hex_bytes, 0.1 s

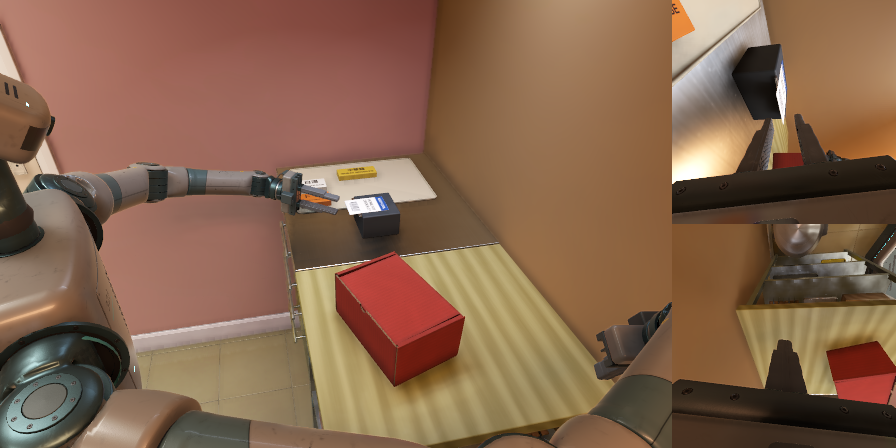R 427 621 475, 0 91 42, -100 0 1, 0. L -19 728 1174, 94 12 -32, 13 -99 2, 35. Base. Camera 1745, -1 56 83, 100 2 0

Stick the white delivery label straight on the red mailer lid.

800800800800800800FFF83480B8567FB7F07F4BA0800800800
